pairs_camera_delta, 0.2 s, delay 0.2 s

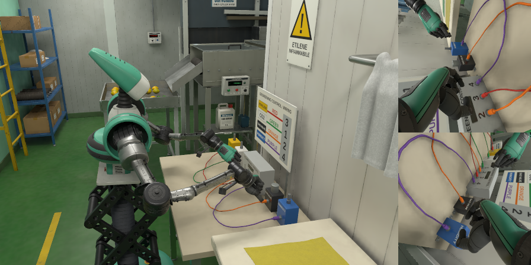R 266 284 1352, 68 72 13, -3 -15 99, 15, tips 17 26 107, 17 68 107, 7 43 74, -10 40 65, -21 38 58. L 197 176 1645, 64 59 49, -37 -32 87, 15, tips 17 -26 107, 18 -68 108, 7 -44 74, -10 -41 65, -22 -40 59. Base. Camera 879, -1 -94 -35

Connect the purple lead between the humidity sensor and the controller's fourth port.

R: position x=-61 y=-38 z=-2 rotation rx=+0.3 ry=+10.5 rz=+4.3 grip=+1 thumb thumb_x=+1 thumb_y=+0 thumb_z=+0 index index_x=+0 index_y=-1 index_z=+0 middle middle_x=+0 middle_y=+0 middle_z=+0 ring ring_x=+0 ring_y=+0 ring_z=+1 little little_x=+0 little_y=+1 little_z=+1 | L: position x=-68 y=-51 z=+35 rotation rx=+0.0 ry=-10.9 rz=-3.6 thumb thumb_x=+0 thumb_y=+1 thumb_z=+0 index index_x=+0 index_y=+0 index_z=+0 middle middle_x=+0 middle_y=+0 middle_z=+0 ring ring_x=+0 ring_y=+0 ring_z=+0 little little_x=+0 little_y=+0 little_z=+0 | base forward=+0 left=+0 turn_left=+0.0
